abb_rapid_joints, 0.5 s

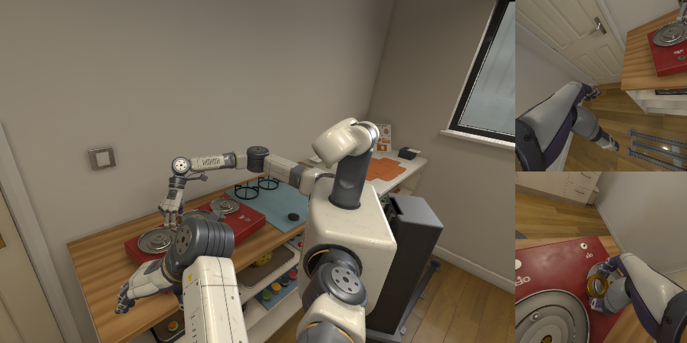R joints 91 33 -93 69 125 -71 -65, 613 -121 136, -1 0 -100, -7 100 0, 47, tips 15 15 124, 24 77 125, 6 77 125, -10 43 56, -22 42 51. L joints 105 82 -69 136 87 -91 53, 400 301 291, 0 0 -100, -100 0 0, 96, tips 15 12 123, 21 -106 124, 4 -106 125, -13 -107 122, -28 -104 102. Torso joints 693. Base. Camera 163 598 754, 18 -89 -42, -97 -22 6
T_ROB_R: MoveAbsJ [91.4,33.2,-92.8,68.9,124.9,-70.9,-64.5], vmax, fine, tool0;
T_ROB_R: g_MoveTo 47.1;
T_ROB_R: Set_thumb [14.8,15.1,124.3];
T_ROB_R: Set_index [23.7,77.4,125.5];
T_ROB_R: Set_middle [6.0,77.1,125.3];
T_ROB_R: Set_ring [-10.5,43.2,55.6];
T_ROB_R: Set_little [-21.8,42.3,50.7];
T_ROB_L: MoveAbsJ [104.5,82.0,-69.1,135.6,86.8,-91.3,53.1], vmax, fine, tool0;
T_ROB_L: g_MoveTo 96.0;
T_ROB_L: Set_thumb [15.1,12.0,123.1];
T_ROB_L: Set_index [21.1,-105.7,124.2];
T_ROB_L: Set_middle [4.0,-106.2,125.3];
T_ROB_L: Set_ring [-12.5,-106.9,121.5];
T_ROB_L: Set_little [-28.1,-104.4,102.2];
Set_torso [692.9];
Set_base [0.0,0.0,0.0];

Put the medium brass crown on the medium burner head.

T_ROB_R: MoveAbsJ [90.2,19.0,-91.8,48.1,125.9,-74.1,-69.6], vmax, fine, tool0;
T_ROB_R: g_MoveTo 32.2;
T_ROB_R: Set_thumb [15.7,31.8,121.4];
T_ROB_R: Set_index [22.7,69.4,124.5];
T_ROB_R: Set_middle [6.0,69.0,123.3];
T_ROB_R: Set_ring [-10.7,43.5,55.2];
T_ROB_R: Set_little [-21.3,42.3,50.7];
T_ROB_L: MoveAbsJ [104.7,81.9,-69.0,135.7,87.0,-91.4,53.3], vmax, fine, tool0;
